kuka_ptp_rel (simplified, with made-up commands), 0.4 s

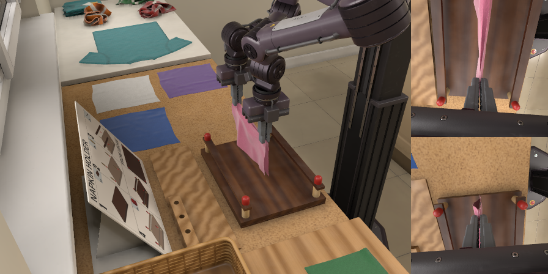R joints 2 11 -45 107 45 -104 93, 365 -58 177, 0 0 -100, -100 2 0, 2. L joints 80 39 -113 110 -63 -17 66, 372 149 177, 0 -1 -100, -100 3 0, 2. Torso joints 915. Base. Camera 775 936 814, -24 -78 -58, -94 33 -5

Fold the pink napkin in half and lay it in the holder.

R: PTP_REL {A1 -0.17, A2 0.03, A3 0.23, A4 0.11, A5 0.01, A6 0.05, A7 -0.22}
R: GRIP(0.0)
L: PTP_REL {A1 0.00, A2 -0.24, A3 0.04, A4 -0.06, A5 -0.13, A6 0.00, A7 0.22}
L: GRIP(0.0)
SET_base({forward 0.0, left 56.1, turn_left 0.10})
